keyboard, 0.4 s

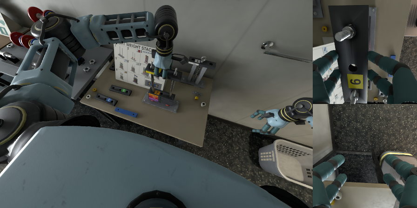R 546 553 151, 0 100 0, -27 0 -96, 64, tips 19 -40 131, 19 40 131, -19 40 131, -19 -41 131. L 31 386 352, 2 100 8, -35 8 -93, 43, tips 19 9 130, 19 -50 131, -19 -49 132, -19 10 131. Base. Camera 715, 0 90 44, 100 0 0

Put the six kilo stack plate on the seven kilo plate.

L> f86 x15
